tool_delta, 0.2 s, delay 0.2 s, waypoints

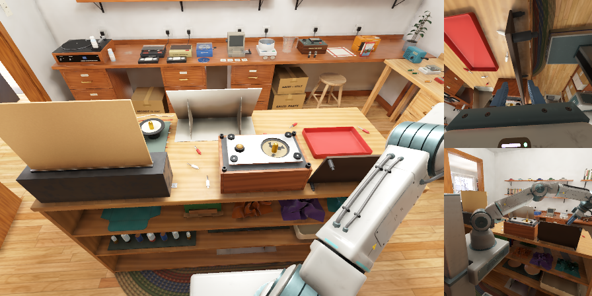R 600 506 502, -48 86 18, -1 20 -98, 42. Base. Head -3 45. Camera 737, 0 70 71, 100 0 0

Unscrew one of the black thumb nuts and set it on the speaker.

R429486537518524555500 B499500501 E501500
